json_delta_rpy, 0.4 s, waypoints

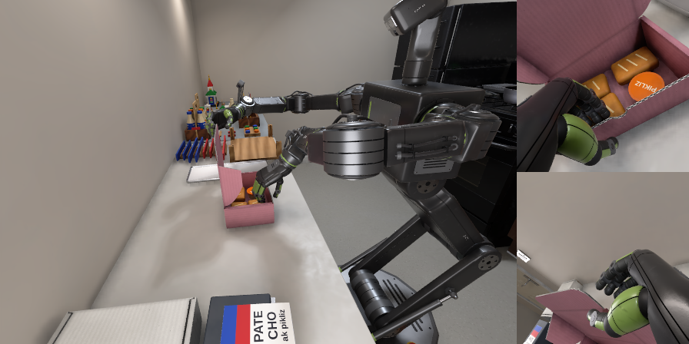R 588 -149 1090, -4 97 -22, 100 5 3, 28, tips 15 25 125, 21 68 125, 4 68 125, -12 69 122, -27 71 109. L 446 5 891, 0 -14 -99, -100 -3 1, 28, tips 15 -25 124, 21 -68 125, 4 -68 125, -13 -69 121, -28 -71 109. Base. Camera 518 688 1312, -6 -90 -44, -99 9 -5

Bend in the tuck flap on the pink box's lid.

{"right": {"position": {"x": -3.2, "y": 58.0, "z": 0.3}, "rotation": {"roll": 0.1, "pitch": -0.4, "yaw": -0.4}, "thumb": {"thumb_x": 0.0, "thumb_y": -0.3, "thumb_z": 0.1}, "index": {"index_x": 0.0, "index_y": -0.2, "index_z": 0.1}, "middle": {"middle_x": 0.0, "middle_y": -0.7, "middle_z": -0.3}, "ring": {"ring_x": 0.0, "ring_y": -0.1, "ring_z": 0.0}, "little": {"little_x": 0.0, "little_y": -0.2, "little_z": 0.0}}, "left": {"position": {"x": 1.2, "y": -1.8, "z": -0.1}, "grip": 0.13, "thumb": {"thumb_x": 0.1, "thumb_y": -7.5, "thumb_z": 0.0}, "index": {"index_x": 0.0, "index_y": 8.7, "index_z": 0.1}, "middle": {"middle_x": 0.0, "middle_y": 9.8, "middle_z": 0.1}, "ring": {"ring_x": 0.0, "ring_y": 7.0, "ring_z": 0.0}, "little": {"little_x": 0.9, "little_y": 8.8, "little_z": 0.0}}, "base": {"forward": 0.1, "left": 0.0, "turn_left": 0.0}}
